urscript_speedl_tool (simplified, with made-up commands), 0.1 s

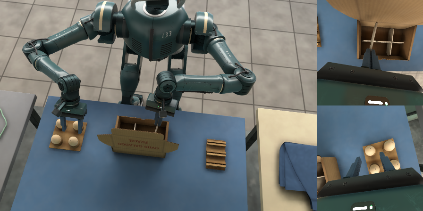R -305 1099 470, -8 87 -48, -99 0 15, 55. L 37 1063 490, -10 95 -30, -96 -1 27, 2. Base. Camera 1189, 3 88 47, 100 -4 0

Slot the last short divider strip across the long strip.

right: speedl(in_tool([0.000, 0.000, 0.000, 0.00, 0.00, 0.00]), a=5)
right: rq_move(128)
left: speedl(in_tool([0.010, 0.082, 0.009, 0.10, 0.00, -0.41]), a=5)
left: rq_move(246)
set_base([0.000, 0.000, 0.00])
